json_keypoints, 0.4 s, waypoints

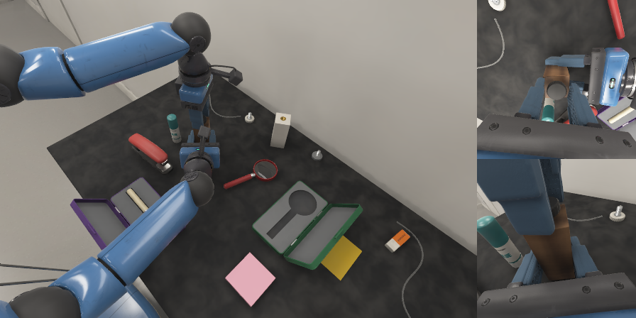R 654 -38 38, 70 63 -34, 67 -74 0, 44. L 652 -42 115, -1 0 -100, -89 -46 0, 38. Base. Camera 333 -415 619, 46 35 -82, 64 -77 3
{"right": {"points": [570.7, -113.7, 78.6, 633.1, -14.5, 37.7, 675.9, -62.0, 37.6]}, "left": {"points": [652.3, -41.8, 235.1, 625.7, -55.2, 115.3, 677.5, -28.3, 115.0]}, "base": [0.0, 0.0, 0.000]}

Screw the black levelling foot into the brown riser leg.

{"right": {"points": [570.9, -113.7, 78.6, 636.2, -17.8, 37.5, 672.9, -58.6, 37.4]}, "left": {"points": [652.3, -41.8, 234.2, 645.9, -50.5, 114.2, 657.3, -33.6, 114.1]}, "base": [0.1, -0.2, 0.000]}
